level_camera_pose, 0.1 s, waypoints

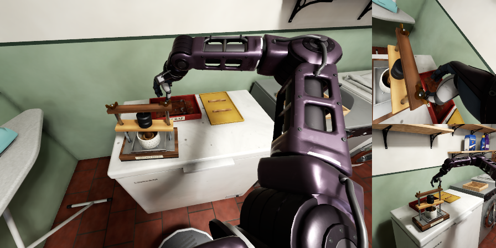R -82 306 428, 0 100 0, -69 0 72, 33, tips 14 22 103, 20 67 105, 5 68 105, -9 34 55, -18 34 49. Base. Head -30 46. Camera 571, 0 73 69, 100 0 0
R480576357500600500431500572033t500500500i500500500m500500500r500500500l500500500 B500500500 E500500

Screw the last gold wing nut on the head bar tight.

R480577353500600500430500571043t494489501l501500499 B499500500 E504501
